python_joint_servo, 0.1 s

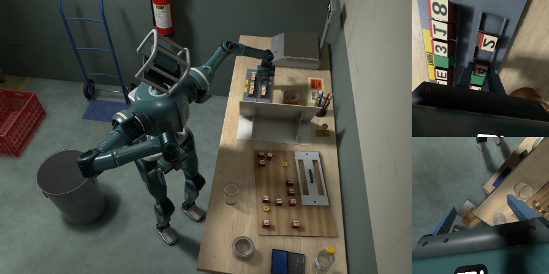R joints 132 53 -104 116 -59 97 -118, 360 -210 346, 0 0 -100, 0 100 0, 110. L joints 84 113 -118 56 112 -64 -116, 52 775 45, 0 1 -100, 80 60 0, 32. Torso joints 500. Base. Camera 1075 -670 1560, -48 43 -76, 69 72 -3
right.servo_j([2.303, 0.918, -1.820, 2.020, -1.031, 1.693, -2.062])
right.gripper.move(0.110)
left.servo_j([1.463, 1.969, -2.060, 0.969, 1.962, -1.119, -2.033])
left.gripper.move(0.032)
torso.move(0.500)
base.move(0.000, 0.000, 0.000)

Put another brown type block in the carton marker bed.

left.servo_j([1.462, 1.971, -2.058, 0.972, 1.960, -1.118, -2.031])
left.gripper.move(0.036)
